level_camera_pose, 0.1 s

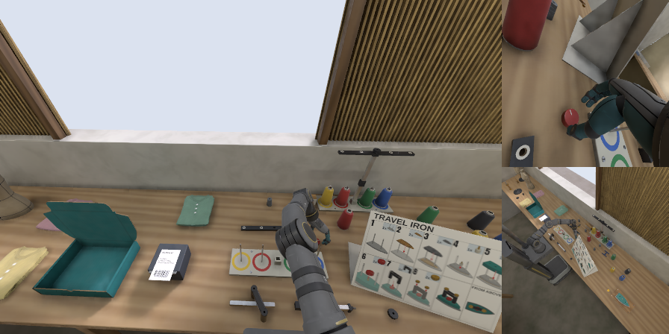R 301 752 495, 0 100 0, 74 0 -67, 46, tips 13 10 105, 17 68 105, 4 69 105. Base. Camera 1575, 0 59 81, 100 0 0
R575688374500600500574500433046t500500500i500500500m500500500 B500500500

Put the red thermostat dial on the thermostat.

R575690374500600500574500433046
